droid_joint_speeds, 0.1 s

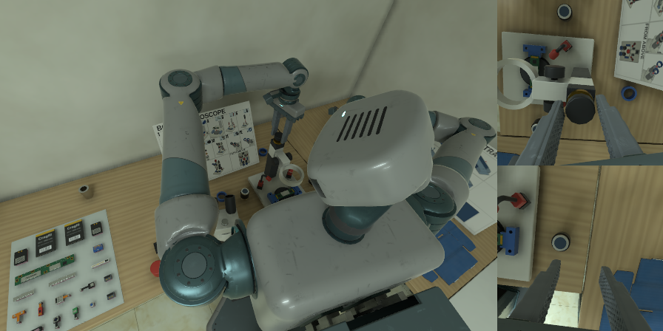R joints 80 69 -84 128 -95 90 -131, 458 -358 172, 0 0 -100, 17 -98 0, 53. L joints 99 0 -91 87 99 -89 -159, 543 -135 273, 0 0 -100, 92 39 0, 43. Torso joints 751. Base. Camera -62 220 909, 59 -24 -77, -29 -95 8

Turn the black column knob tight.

[0.00, 0.00, 0.00, 0.00, 0.00, 0.00, 0.00, 0.59, 0.05, -0.01, -0.05, -0.04, 0.08, 0.03, 1.95, 0.66, 0.000, 0.000, 0.000, 0.00]
